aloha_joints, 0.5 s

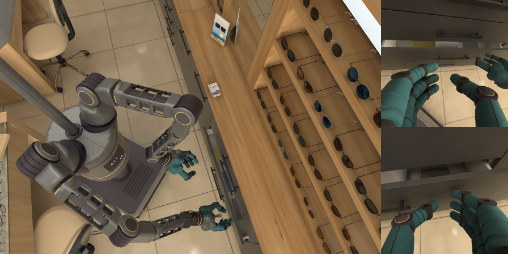R joints 18 101 17 61 147 15 -124, 889 60 60, 60 44 -67, 58 -81 -1, 33, tips 0 -32 232, 37 29 234, 0 30 235, -37 29 235. L joints 6 71 1 132 30 -70 96, 562 206 241, 57 26 -78, 61 -77 18, 33, tips 0 32 232, 37 -30 235, 0 -29 235, -37 -30 234. Torso joints 136. Camera 741 -128 1883, -18 33 -93, 88 48 0
[0.105, 1.244, 0.022, 2.303, 0.521, -1.229, 1.683, 0.17, 0.000, 0.032, 0.232, 0.037, -0.030, 0.235, 0.000, -0.029, 0.235, -0.037, -0.030, 0.234, 0.309, 1.764, 0.303, 1.067, 2.568, 0.265, -2.165, 0.17, 0.000, -0.032, 0.232, 0.037, 0.029, 0.234, 0.000, 0.030, 0.235, -0.037, 0.029, 0.235, 0.136]

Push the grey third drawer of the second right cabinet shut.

[0.105, 1.245, 0.022, 2.302, 0.520, -1.229, 1.683, 0.17, 0.000, 0.033, 0.232, 0.037, -0.031, 0.235, 0.000, -0.030, 0.234, -0.037, -0.030, 0.234, 0.216, 1.836, 0.300, 0.878, 2.478, 0.182, -2.010, 0.17, 0.000, -0.032, 0.232, 0.037, 0.032, 0.236, 0.000, 0.030, 0.235, -0.037, 0.029, 0.235, 0.137]
